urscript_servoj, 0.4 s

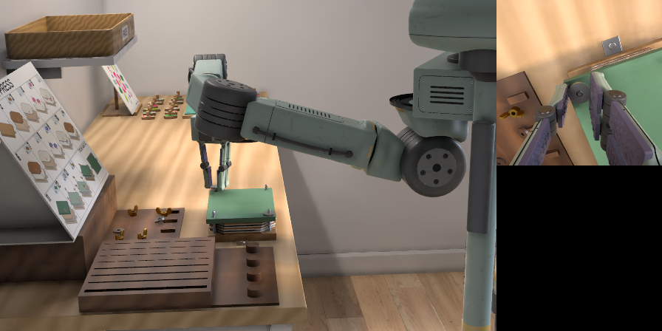R joints -32 106 88 93 74 91 20, 737 -150 72, 0 0 -100, -99 -13 0, 22. Torso joints 591. Base. Camera -134 1379 587, 44 -86 -27, -89 -45 -3
servoj([-0.5532, 1.8500, 1.5426, 1.6296, 1.2890, 1.5818, 0.3555])
rq_move(209)
set_torso([0.591])
set_base([0.000, 0.000, 0.0000])

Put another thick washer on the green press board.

servoj([-0.5544, 1.8423, 1.5501, 1.6360, 1.2974, 1.5727, 0.3524])
rq_move(187)
